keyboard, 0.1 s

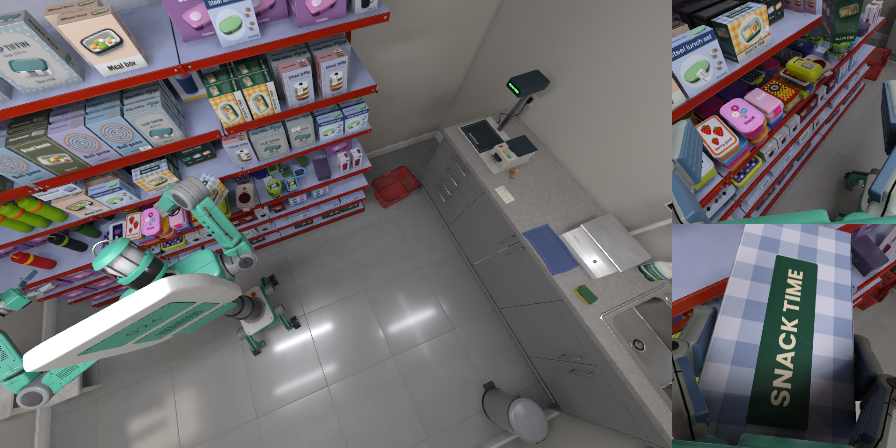R -737 1156 695, 35 55 76, 91 0 -41, 92. L -1232 1031 208, 45 25 86, 89 -13 -44, 116. Base. Camera 1529, -1 92 39, 100 1 0

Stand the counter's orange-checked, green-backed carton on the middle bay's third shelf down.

R> a8 f1 w19 e2 x5
